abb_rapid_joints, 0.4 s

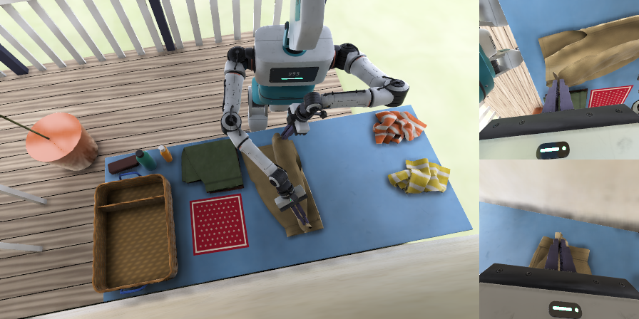R joints 82 10 -94 53 -99 33 28, 733 40 92, 58 48 -66, 43 -87 -26, 5. L joints 111 22 -93 111 107 -71 8, 365 -35 205, 5 -29 -96, 99 16 0, 5. Torso joints 329. Base. Camera 914 -218 1296, -37 -2 -93, 1 100 -3
T_ROB_R: MoveAbsJ [82.2,9.8,-94.0,53.1,-98.8,32.5,27.7], vmax, fine, tool0;
T_ROB_R: g_MoveTo 5.0;
T_ROB_L: MoveAbsJ [111.2,21.8,-93.1,111.4,107.4,-70.8,8.3], vmax, fine, tool0;
T_ROB_L: g_MoveTo 5.0;
Set_torso [328.6];
Set_base [0.0,0.0,0.0];

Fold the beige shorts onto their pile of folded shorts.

T_ROB_R: MoveAbsJ [85.8,6.7,-95.6,53.7,-102.6,36.1,34.8], vmax, fine, tool0;
T_ROB_R: g_MoveTo 0.0;
T_ROB_L: MoveAbsJ [113.8,27.1,-90.2,113.6,112.2,-76.6,5.7], vmax, fine, tool0;
T_ROB_L: g_MoveTo 0.0;
